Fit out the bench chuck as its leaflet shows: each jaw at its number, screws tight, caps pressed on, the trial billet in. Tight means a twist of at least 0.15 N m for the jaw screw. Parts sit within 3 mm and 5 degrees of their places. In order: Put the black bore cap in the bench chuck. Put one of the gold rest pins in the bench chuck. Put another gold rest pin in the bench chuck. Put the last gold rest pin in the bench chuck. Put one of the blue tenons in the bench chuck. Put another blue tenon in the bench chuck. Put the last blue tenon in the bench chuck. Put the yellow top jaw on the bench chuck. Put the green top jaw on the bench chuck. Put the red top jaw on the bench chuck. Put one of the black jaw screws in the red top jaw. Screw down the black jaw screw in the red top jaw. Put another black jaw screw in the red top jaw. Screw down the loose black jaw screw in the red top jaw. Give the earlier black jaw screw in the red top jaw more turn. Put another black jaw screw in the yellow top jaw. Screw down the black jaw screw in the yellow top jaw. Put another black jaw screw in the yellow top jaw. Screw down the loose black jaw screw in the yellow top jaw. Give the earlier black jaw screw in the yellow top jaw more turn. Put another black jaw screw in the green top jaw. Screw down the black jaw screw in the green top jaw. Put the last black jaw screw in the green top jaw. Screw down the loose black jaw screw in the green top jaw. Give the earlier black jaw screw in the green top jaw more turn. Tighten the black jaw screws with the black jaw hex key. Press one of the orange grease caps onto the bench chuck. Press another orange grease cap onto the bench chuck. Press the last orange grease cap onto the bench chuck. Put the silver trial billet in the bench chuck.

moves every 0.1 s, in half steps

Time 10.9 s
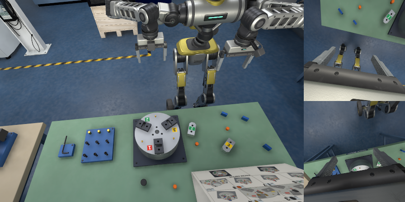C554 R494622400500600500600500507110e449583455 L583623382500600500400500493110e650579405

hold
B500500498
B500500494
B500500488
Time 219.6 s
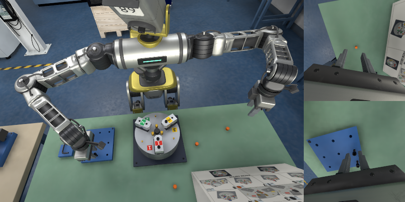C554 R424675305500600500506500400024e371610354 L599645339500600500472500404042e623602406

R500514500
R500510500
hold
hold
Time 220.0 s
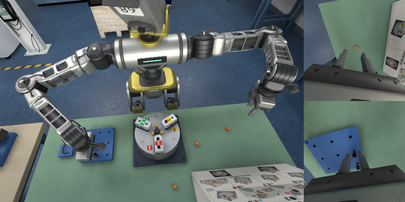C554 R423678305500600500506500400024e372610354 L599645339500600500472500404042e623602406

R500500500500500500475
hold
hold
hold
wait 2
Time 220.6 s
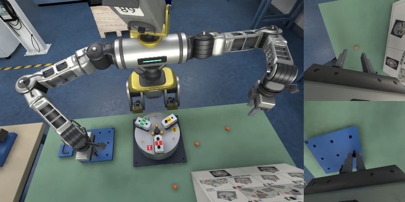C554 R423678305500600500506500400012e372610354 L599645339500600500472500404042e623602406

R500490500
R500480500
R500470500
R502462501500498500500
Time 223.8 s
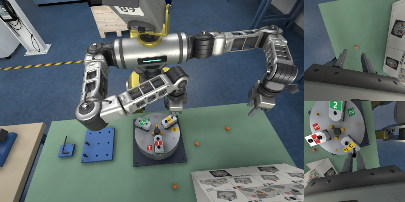C554 R516644338500600499500501600012e449599312 L598645339500600500472500404042e623602406

hold
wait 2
R500500500
R499504502
R499506502
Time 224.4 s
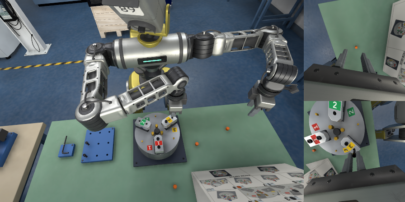C554 R516645338500600500501500600012e449599312 L599645339500600500472500404042e623602406

R500508500
R500512500
R500516500
R500520500
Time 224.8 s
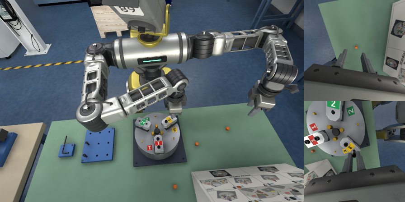C554 R516648338500600500501500600012e449600312 L599645339500600500472500404042e623602406

R500522500
R500520500
R500518500
R500516500
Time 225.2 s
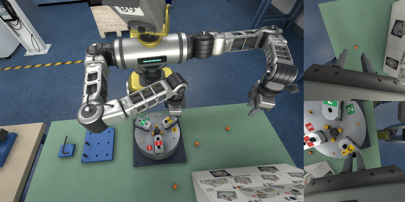C554 R516652338500600500501500600012e449603312 L599645339500600500472500404042e623602406

R500512500
hold
R500502500
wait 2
R500502500500542500500
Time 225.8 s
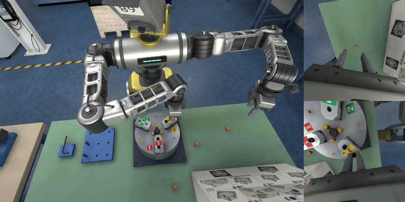C554 R516653338500600499501501600012e449603312 L599645339500600500472500404042e623602406

R500502500500586500500
R500502500500604500500
R500502500499606497500
R500502500499608497500
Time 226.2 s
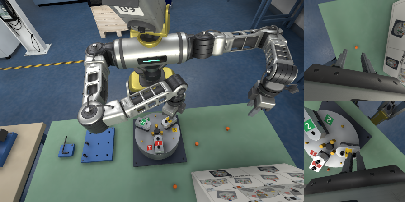C554 R516653338500600499564501577012e449603312 L599645339500600500472500404042e623602406

R499502502501608498500
R499502502500606500500
R501502503500606500500
R501500503501606498500
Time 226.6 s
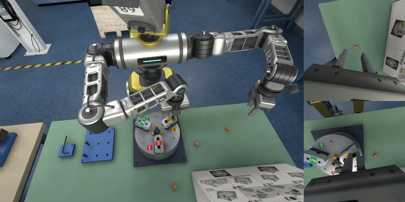C554 R515653338499600499600501509012e449604312 L598645339500600500472500404042e623602406

R501500503501606498500
R501500503501606498500
R502500501501606498500
R502500501501606498500
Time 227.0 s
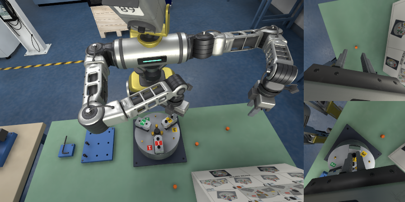C554 R515653338499600499577500436012e449604312 L598645339500600500472500404042e623602406

R502500501499606497500
R502500501499606497500
R502500501499606497500
R502500501499606497500
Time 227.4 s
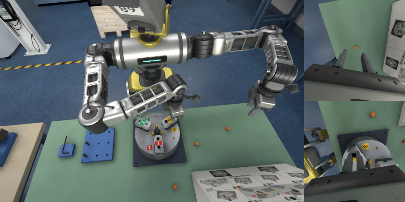C554 R515653338500600499510499400012e449605312 L598645339500600500472500404042e623602406

R502500501499606497500
R502500501501606498500
R502500501501606498500
R503500499501604498500
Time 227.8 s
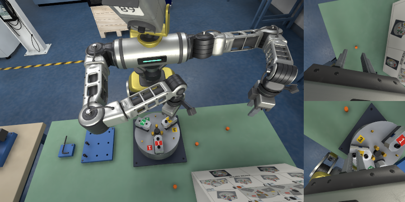C554 R515653338500600500437500423012e449605312 L598645339500600500472500404042e623602406

R503500499498604499500
R503500499498606499500
R503500499499606497500e502510501
R503500499501606498500
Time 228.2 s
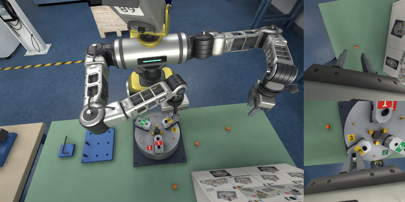C554 R515653338500600499401500489012e449607312 L598645339500600500472500404042e623603406

R503500499501606498500
R501500498498606499500
R501500498498598499500
R500500500500562500500
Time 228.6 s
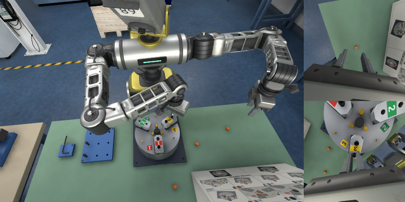C554 R515654338500600499421500561012e449608312 L599645339500600500472500404042e623603406

hold
hold
hold
R500500500500500500510
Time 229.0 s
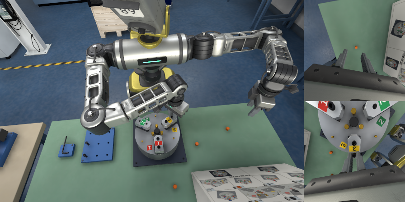C554 R515654338500600499427500569012e449608312 L599645339500600500472500404042e623603406

R500500500500500500508
hold
hold
R500500500500492500500
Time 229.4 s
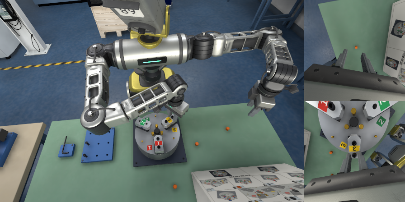C554 R515654338500600499427500568020e449608312 L599645339500600500472500404042e623603406

R500500500501476498500
R500500500503450499500
R500500500502420501500
R500500500500402500500
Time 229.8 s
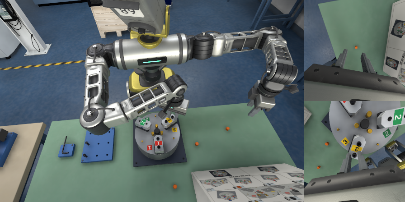C554 R516654338500600500404500530020e449608312 L599645339500600500472500404042e623603406

R500500500500394500500
R498500499500392500500
R500500500500392500500
R500500500500394500500
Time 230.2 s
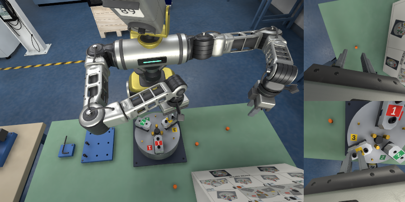C554 R516654338500600500412500453020e449606312 L599645339500600500472500404042e623603406

R500500500500394500500
R500500500500392500500
R500500500500392500500
R500500500500394500500
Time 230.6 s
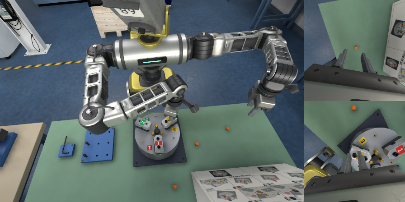C554 R515653338500600500472500404020e449606312 L599645339500600500472500404042e623603406

R500500500500394500500
R500500500500392500500
R500500500500392500500
R500500500500394500500
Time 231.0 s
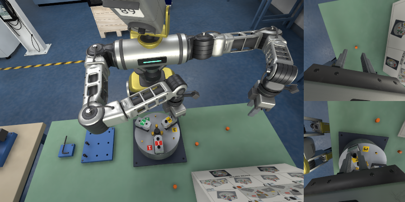C554 R516654338500600500549500413020e449605312 L599645339500600500472500404042e623603406

R500500500500394500500
R500500500500392500500
R500500500500392500500
R500500500500394500500
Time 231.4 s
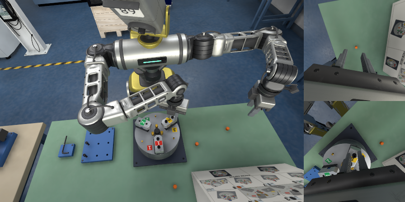C554 R515654338500600500597500474020e449604312 L599645339500600500472500404042e623603406

R500500500500394500500
R500500500500392500500
R501500498499392502500
R501500498499394502500
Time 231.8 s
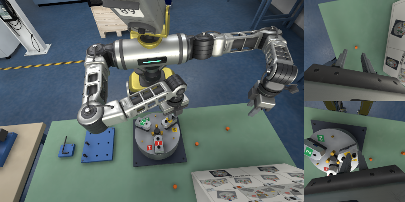C554 R516654338500600500586500550020e449604312 L598645339500600500472500404042e623603406

R500500500502394501500
R499500502502392501500
R500500500500392500500
R500500500500408500500
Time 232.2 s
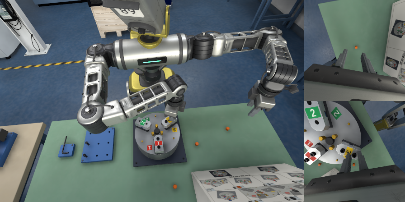C554 R516653338500600500526500597020e449603312 L599645339500600500472500404042e623603406

R500500500500436500500
R500500500500464500500
hold
hold
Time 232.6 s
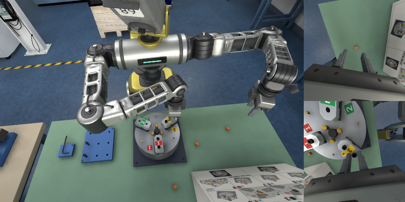C554 R516653338500600500503500600020e448603312 L599645339500600500472500404042e623603406

R500500500500500500500
R500500500500500500480
hold
hold
hold
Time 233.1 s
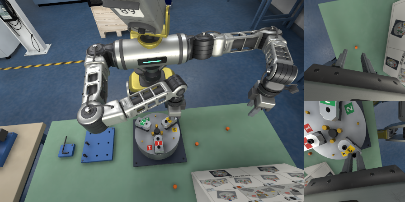C554 R516653338500600500503500600012e448603312 L599645339500600500472500404042e623603406

R500500500500524500500
R500500500500570500500
R500500500500602500500
R500500500500612500500
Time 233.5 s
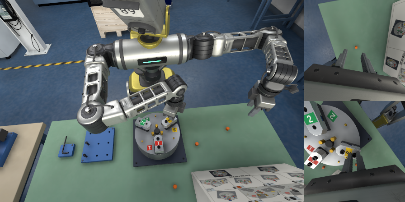C554 R516654338500600500554500584012e448603312 L599645339500600500472500404042e623603406

R500500500500612500500
R500500500500612500500
R499500502500612500500e500506500
R499500502500614500500
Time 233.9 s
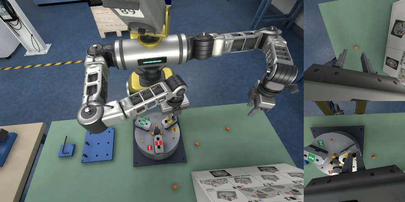C554 R515654338500600500599500517012e448604312 L599645339500600500472500404042e623603406

R499500502500614500500
R499500502500612500500
R500500500500612500500
R502500501500612500500e502506501
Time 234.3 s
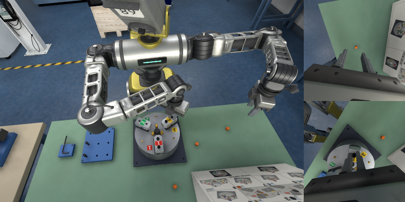C554 R515654338500600500578500438012e448604312 L599645339500600500472500404042e623603406

R502500501500614500500
R502500501500614500500
R502500501500614500500
R502500501498612499500
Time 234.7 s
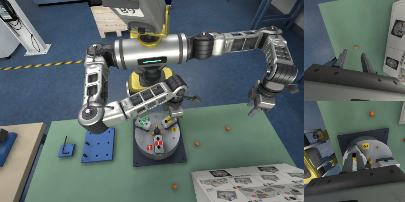C554 R515654338500600500506500400012e449605312 L598645339500600500472500404042e623603406

R502500501498612499500e500508500
R502500501498612499500
R502500501501614498500
R502500501501614498500
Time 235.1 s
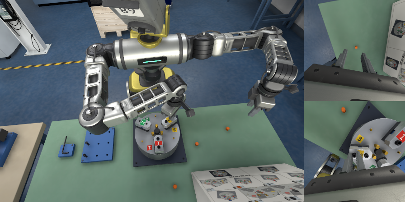C554 R515654338500600500430500429012e449606312 L598645339500600500472500404042e623603406

R502500501500612500500
R500500500500612500500
R500500500500614500500
R500500500500614500500e501512503
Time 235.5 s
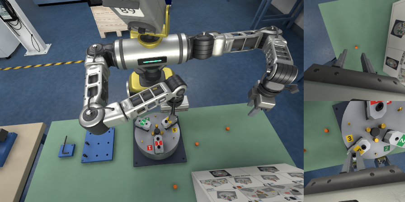C554 R515654338500600500400500504012e449607312 L599645339500600500472500404042e623603406

R500500500500612500500
R500500500500612500500
R500498500500588500500
R500498500500544500500
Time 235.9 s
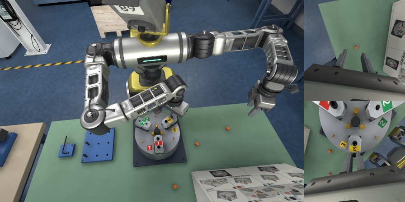C554 R515654338500600500426500567012e449609312 L599645339500600500472500404042e623602406

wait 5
R500496500
hold
hold
R500496500500500500510
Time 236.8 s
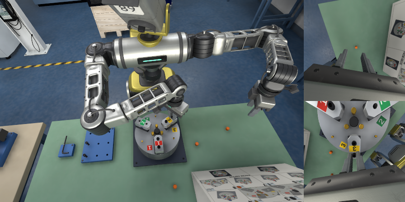C554 R515654338500600500427500568012e449609312 L599645339500600500472500404042e623602406

R500496500500500500508
hold
hold
R500502500499476502500
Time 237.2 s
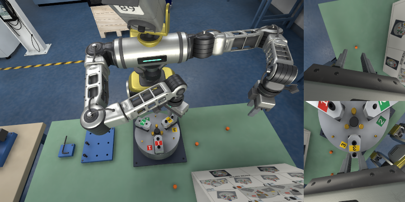C554 R516653338500600500426500567020e449609312 L599645339500600500472500404042e623602406

R500502500499434502500
R500500500500402500500
R500500500500392500500
R498500499500390500500
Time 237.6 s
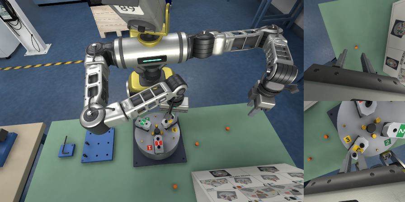C554 R516653338500600500400500503020e449607312 L598645339500600500472500404042e623602406

R500500500500390500500
R500500500500390500500
R500500500500390500500
R500500500502392501500
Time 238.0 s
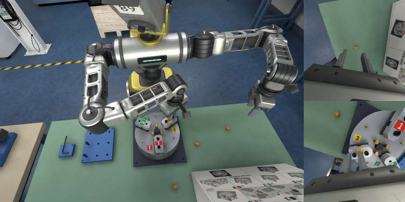C554 R515653338500600500429500429020e449606312 L599645339500600500472500404042e623602406

R500500500502392501500
R500500500500390500500
R500500500500390500500e500504500
R500500500500390500500
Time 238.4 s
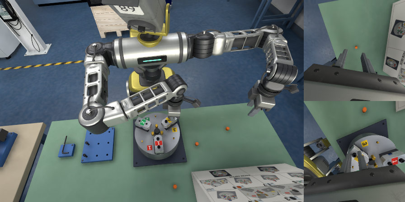C554 R515653338500600500502500400020e449605312 L599645339500600500472500404042e623602406

R500500500500390500500
R500500500500390500500
R500500500500392500500
R500500500500392500500
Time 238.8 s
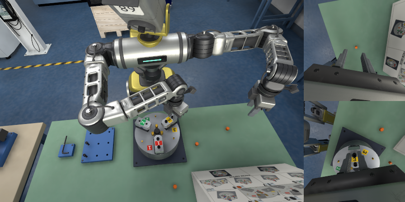C554 R516653338500600500574500433020e449605312 L599645339500600500472500404042e623602406

R500500500500390500500
R500500500502390501500
R500500500502390501500
R500500500500390500500
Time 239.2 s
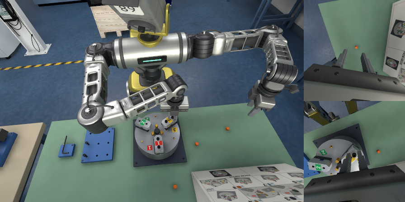C554 R516653338500600500600500508020e449604312 L599645339500600500472500404042e623602406

R500500500500392500500
R500500500500392500500
R500500500500390500500
R500500500500406500500e500504500
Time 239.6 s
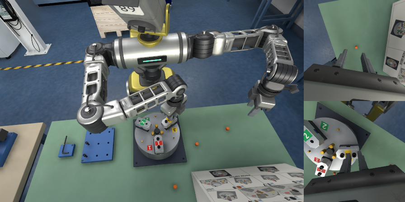C554 R516653338500600500564500577020e448603312 L599645339500600500472500404042e623602406

R500500500500434500500
R500500500500464500500
R500500500500486500500
R500500500
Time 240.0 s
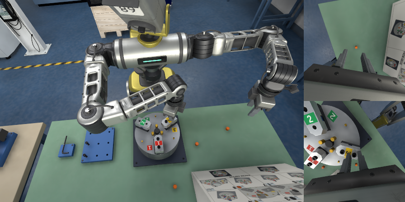C554 R515653338500600500544500590020e448604312 L599645339500600500472500404042e623602406

hold
R500500500500500500480
hold
hold
hold
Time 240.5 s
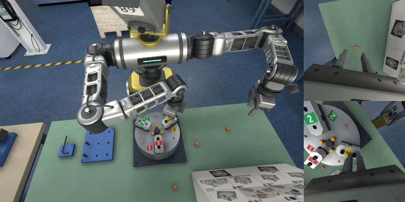C554 R515653338500600500544500590012e448604312 L599645339500600500472500404042e623602406

R500500500500526500500
R500500500500570500500
R500500500500600500500
R500500500500610500500
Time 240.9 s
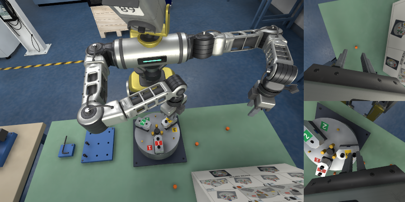C554 R515653338500600500578500563012e448604312 L599645339500600500472500404042e623602406

R500500500500614500500
R500500500500614500500
R500500500500612500500
R500500500500612500500
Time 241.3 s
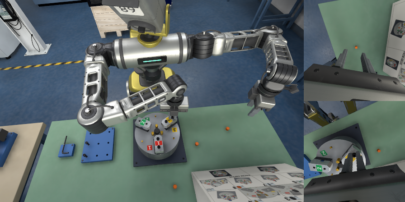C554 R515653338500600500599500484012e448604312 L599645339500600500472500404042e623602406

R500500500500614500500
R500498500500614500500
R500498500500612500500
R500498500500612500500e502506501
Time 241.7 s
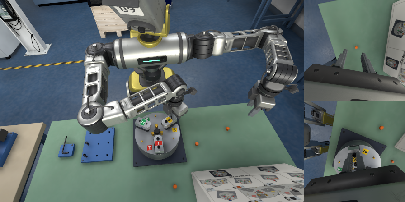C554 R515653338500600500554500416012e448604312 L599645339500600500472500404042e623602406

R500498500500614500500
R500498500500614500500
R500498500500612500500
R500498500500612500500
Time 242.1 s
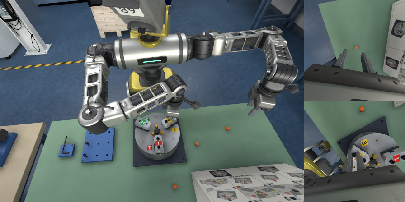C554 R515654338500600500474500403012e448605312 L599645339500600500472500404042e623603406

R500498500500614500500
R500498500500614500500e502506501
R500498500500612500500
R500498500500612500500
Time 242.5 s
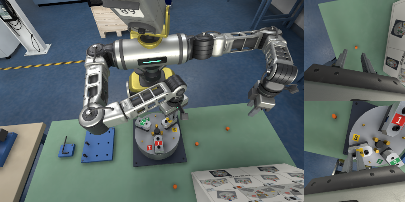C554 R515654338500600500411500455012e448607312 L599645339500600500472500404042e623603406

R500498500500614500500
R500498500500614500500e503510503
R500498500500612500500
R500498500500612500500
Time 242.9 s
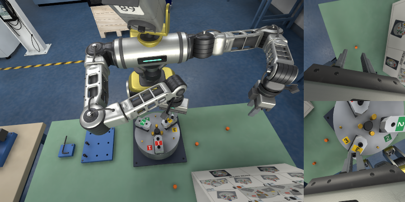C554 R515654338500600500407500536012e449608312 L599645339500600500472500404042e623601406

R500498500499588502500
R500498500499544502500
R500498500500512500500
hold
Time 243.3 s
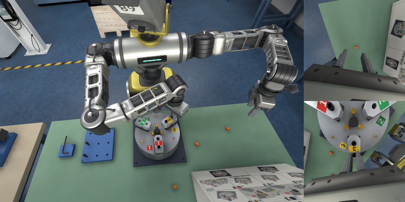C554 R515654338500600500428500570012e449609312 L599645339500600500472500404042e623602406

hold
R500498500500500500510
R500498500500500500508
hold
